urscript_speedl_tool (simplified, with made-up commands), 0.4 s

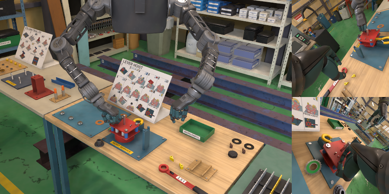R -163 862 1327, 1 100 0, 98 -1 -20, 3, tips 18 35 106, 19 63 108, 7 44 69, -10 41 61. L 168 732 1177, 0 100 1, 93 -1 37, 17, tips 15 -25 125, 15 -70 125, 6 -43 74, -10 -40 66. Base. Camera 947, 1 46 89, 100 -2 0

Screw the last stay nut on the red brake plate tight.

right: speedl(in_tool([0.001, -0.002, 0.000, 0.00, 0.00, 0.31]), a=5)
right: rq_move(255)
right: set_thumb([0.000, 0.003, -0.003])
right: set_index([0.001, -0.003, -0.001])
right: set_middle([0.000, 0.000, -0.009])
right: set_ring([0.000, 0.004, -0.009])
left: speedl(in_tool([0.000, 0.000, 0.000, 0.00, 0.00, 0.00]), a=5)
left: rq_move(211)
left: set_thumb([0.000, 0.000, 0.000])
left: set_index([0.000, 0.000, 0.000])
left: set_middle([0.000, 0.000, 0.000])
left: set_ring([0.000, 0.000, 0.000])
set_base([0.000, 0.000, 0.000])
